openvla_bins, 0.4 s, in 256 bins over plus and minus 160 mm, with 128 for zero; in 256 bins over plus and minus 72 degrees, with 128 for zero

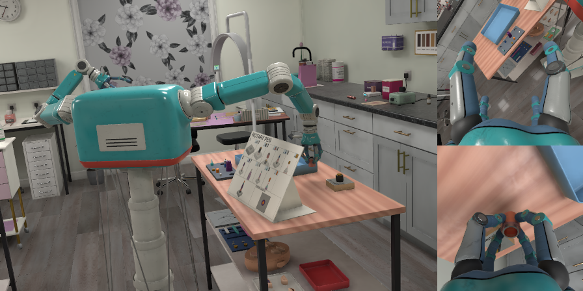R 404 65 2077, 9 97 23, 95 -16 28, 24, tips 0 -18 122, 19 0 122, 0 19 122, -18 0 122. L -480 -255 2322, 81 58 5, 0 8 -100, 126, tips 0 73 123, 73 0 123, 0 -73 123, -73 0 123. Base. Camera 658, -9 -97 -22

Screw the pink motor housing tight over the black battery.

178 134 75 130 148 133 18 128 128 128 128 128 128 128 128 128 128 128 128 128 128 128 128 128 128 255 128 128 128 128 128 128 128 128 128 128 128 128 128 128 128
